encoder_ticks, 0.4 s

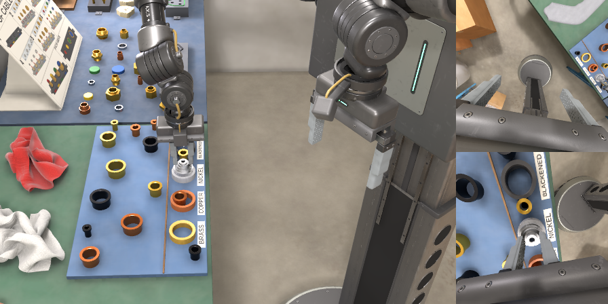R joints 77 61 -122 122 -55 -25 -92, 314 -386 67, -3 1 -100, -83 55 3, 27. L joints 133 23 -96 132 -70 36 -158, 363 136 465, 0 0 -100, 0 -100 0, 110. Torso joints 905. Camera 895 547 1020, -47 -60 -65, -80 60 2
2928,2744,657,3439,1421,1761,1001,27,3557,2315,950,3544,1249,2457,254,110,905

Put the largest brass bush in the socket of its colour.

2943,2751,660,3453,1405,1766,1012,63,3557,2315,951,3545,1249,2457,254,110,905
